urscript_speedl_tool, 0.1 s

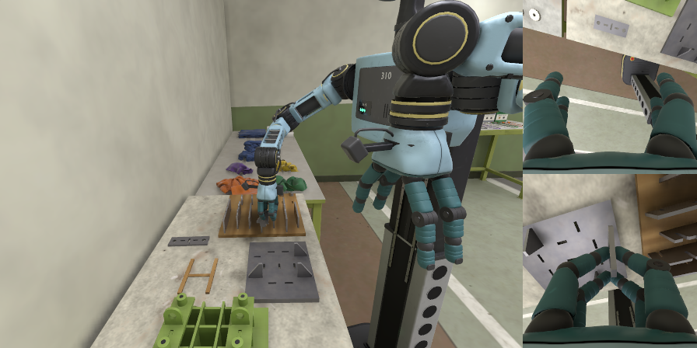R 11 459 806, 1 100 3, 26 -3 97, 0, tips 19 -5 130, 19 10 130, -19 5 130, -19 -4 130. L 179 191 305, 0 100 0, -23 0 97, 112, tips 19 66 131, 19 -66 131, -19 -66 131, -19 66 131. Base. Camera 583, -1 35 94, 100 3 0

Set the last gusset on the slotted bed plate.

speedl(in_tool([0.034, -0.138, 0.110, 0.02, 0.01, -0.54]), a=5) # right
rq_move(255) # right
set_thumb([0.000, 0.000, 0.000]) # right
set_index([0.000, 0.000, 0.000]) # right
set_middle([0.000, 0.000, 0.000]) # right
set_ring([0.000, 0.000, 0.000]) # right
speedl(in_tool([0.000, 0.000, 0.000, 0.00, 0.00, 0.00]), a=5) # left
rq_move(0) # left
set_thumb([0.000, 0.000, 0.000]) # left
set_index([0.000, 0.000, 0.000]) # left
set_middle([0.000, 0.000, 0.000]) # left
set_ring([0.000, 0.000, 0.000]) # left
set_base([0.000, 0.000, 0.00])
